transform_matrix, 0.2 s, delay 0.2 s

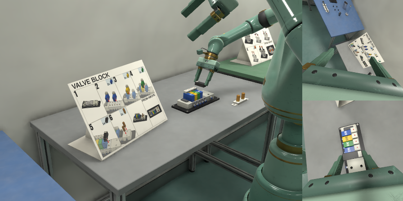R 435 -290 110, 23 44 -87, 89 -46 0, 57. L 362 424 510, 72 2 -69, 36 -87 35, 110. Base. Camera 199 1201 624, 30 -87 -38, -95 -32 0
right matrix: 0.398 0.888 0.230 0.435 0.771 -0.460 0.440 -0.290 0.497 0.002 -0.868 0.110; gripper: 0.057
left matrix: 0.598 0.355 0.719 0.362 0.495 -0.869 0.018 0.424 0.631 0.345 -0.695 0.510; gripper: 0.110
base: 0.000 0.000 0.000

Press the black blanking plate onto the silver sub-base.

right matrix: 0.397 0.888 0.232 0.434 0.775 -0.460 0.434 -0.291 0.493 0.007 -0.870 0.088; gripper: 0.047
left matrix: 0.597 0.355 0.719 0.361 0.495 -0.869 0.018 0.423 0.631 0.345 -0.695 0.511
